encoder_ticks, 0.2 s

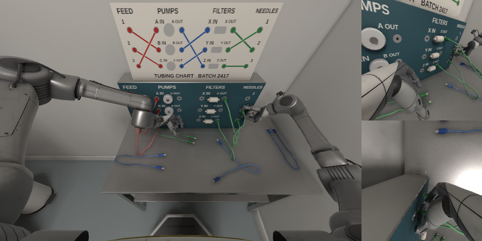R joints 27 51 -7 69 -97 74 -67, 703 -383 179, 54 81 -23, -3 -26 -97, 2, tips 18 38 122, 19 64 123, 7 49 67, -11 47 60. L joints 87 51 -104 106 -145 11 -65, 560 -2 165, -22 -62 -75, -94 33 0, 17, tips 16 -28 122, 17 -74 124, 7 -47 80, -11 -43 71. Torso joints 785. Base. Head 0 46. Camera 136 -2 685, 69 0 -72, 0 -100 0
2351,2625,1970,2836,946,2885,1285,2,18,38,122,19,64,123,7,49,67,-11,47,60,3041,2625,862,3255,399,2175,1312,17,16,-28,122,17,-74,124,7,-47,80,-11,-43,71,785,0,0,2048,2048,2571

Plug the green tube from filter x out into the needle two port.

2342,2629,1973,2849,947,2883,1292,0,21,62,111,24,41,109,7,49,68,-11,47,60,3040,2626,863,3256,399,2176,1312,17,15,-27,123,17,-74,124,7,-47,80,-11,-43,71,785,0,0,2048,2048,2571
